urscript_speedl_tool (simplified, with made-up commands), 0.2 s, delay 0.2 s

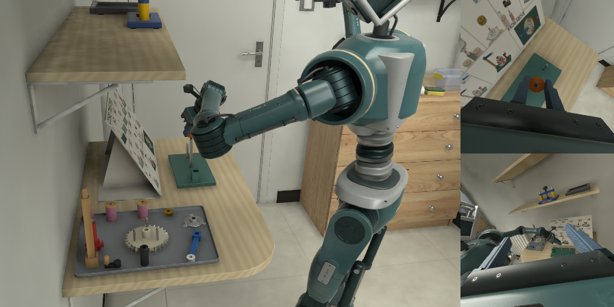R 286 157 1608, -76 7 -65, -64 12 76, 110. L -104 577 1378, -34 82 47, 81 0 59, 30. Base. Camera 729, 2 43 90, 100 -4 0

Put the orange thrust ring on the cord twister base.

right: speedl(in_tool([0.000, 0.000, 0.000, 0.00, 0.00, 0.00]), a=5)
right: rq_move(0)
left: speedl(in_tool([-0.039, -0.001, 0.054, 0.00, 0.00, 0.00]), a=5)
left: rq_move(255)
set_base([0.000, 0.000, 0.00])
